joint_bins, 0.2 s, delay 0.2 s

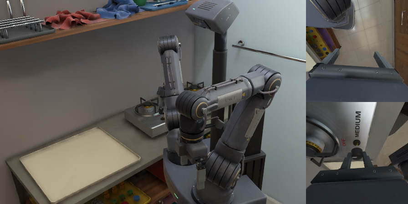R joints 111 10 1 105 27 68 -150, 30 -529 942, 40 19 -90, -42 91 0, 34. L joints 38 -31 21 108 -8 94 -20, 217 306 1169, 0 0 -100, 0 100 0, 110. Torso joints 510. Base. Camera 531 1015 1781, -25 -86 -44, -95 30 -5

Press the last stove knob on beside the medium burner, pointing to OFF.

128 128 128 128 128 127 128 55 128 128 128 128 128 128 128 255 128 128 128 128
